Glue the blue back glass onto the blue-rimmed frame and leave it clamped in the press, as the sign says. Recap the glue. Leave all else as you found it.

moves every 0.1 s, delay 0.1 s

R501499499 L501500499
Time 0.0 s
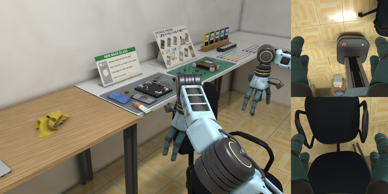C525 R617628507500600500424500436112t519434631i519566631m481566631r481434631e684590473 L530630434500600500576500565112t519566631i519434631m481434631r481566631e539589359

R501498499 L500498499
R501494499e498495500 L500494499e500495502
R500488499e498488500 L500487499e500489501
R500480499e498480501 L501480499e500481501
R500473499e498475500 L501473499e500475501
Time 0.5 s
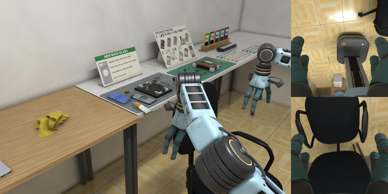C525 R617626507500600500424500436112t519434631i519566631m481566631r481434631e684589473 L530628434500600500576500565112t519566631i519434631m481434631r481566631e539588359

R501467499e497471500 L501467499e501471502
R501464499e497470500 L500464499e501470503
R500465499e497469500 L500466499e501470502
R500467499e498470500 L500468499e500470502
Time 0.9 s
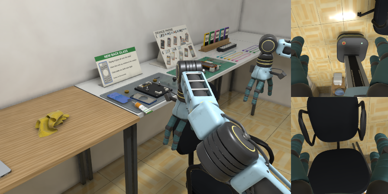C525 R617615507500600500423500436112t519434631i519566631m481566631r481434631e683578473 L530617434500600500576500565112t519566631i519434631m481434631r481566631e539577360

R500469499e498470500 L501470499e500470502
R501469499e498470500 L501469499e500470502
R501469499e498470500 L501469499e500470502
R501469498e498470500 L501468499e500470502
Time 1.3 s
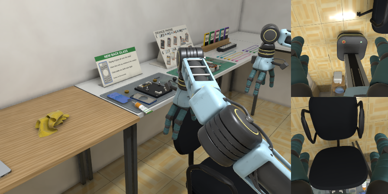C525 R617605507500600500424500436112t519434631i519566631m481566631r481434631e683569473 L530608434500600500576500565112t519566631i519434631m481434631r481566631e539568360

R500470498e499470501 L501470499e500470501
R500469498e498470500 L500469499e500470501
R500469499e498470500 L500470498e500470501
R501469499e498470500 L500470498e500471501
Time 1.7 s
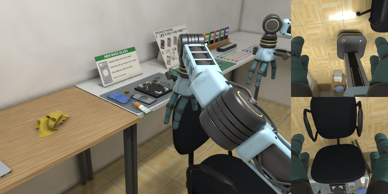C525 R617596507500600500424500436112t519434631i519566631m481566631r481434631e683560473 L530598434500600500576500565112t519566631i519434631m481434631r481566631e539559360

R501470499e498471501 L501471498e500471501
R501471499e499471501 L501471499e500471502
R501470499e498471501 L501469499e500471502
R501470499e498471500 L500469499e500471502
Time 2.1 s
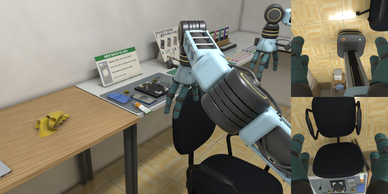C525 R617587507500600500424500436112t519434631i519566631m481566631r481434631e683551473 L530590434500600500576500565112t519566631i519434631m481434631r481566631e539550359

R500471499e498471500 L500471499e500472502
R500475499e499472501 L500475499e499473501
R500481499e500477502 L501481499e498477501
R501488499 Le498485501
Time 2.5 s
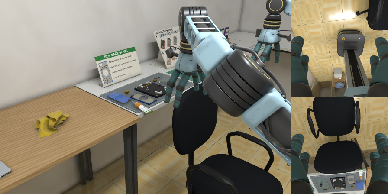C525 R617580507500600500424500436112t519434631i519566631m481566631r481434631e683544473 L530582434500600500576500565112t519566631i519434631m481434631r481566631e539543359

hold
hold
hold
hold
B499498501
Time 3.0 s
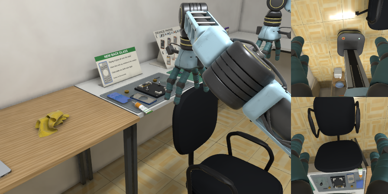C525 R617578507500600500424500436112t519434631i519566631m481566631r481434631e684540474 L530580434500600500576500565112t519566631i519434631m481434631r481566631e539539359

B496492503
B491483506
B485472510
B480463514
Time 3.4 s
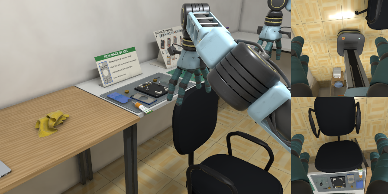C525 R619578507500600500424500435112t519434631i519566631m481566631r481434631e686540475 L533581434501600500576499566112t519566631i519434631m481434631r481566631e542539359

B477454517
B474448520
B471443522
B469439523
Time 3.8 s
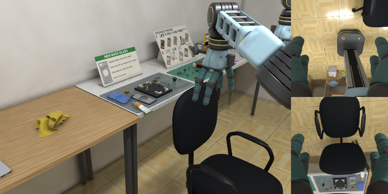C525 R634578511500600500428500431112t519434631i519566631m481566631r481434631e701540481 L552580433500600500572500569112t519566631i519434631m481434631r481566631e562539359

B468437523
B468437523
B469439523
B471442522
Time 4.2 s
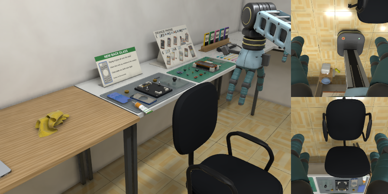C525 R653578517500600500432500426112t519434631i519566631m481566631r481434631e721540491 L576580434500600500567500574112t519566631i519434631m481434631r481566631e590539360

B473448520
B476454517
B480462514
B485471511
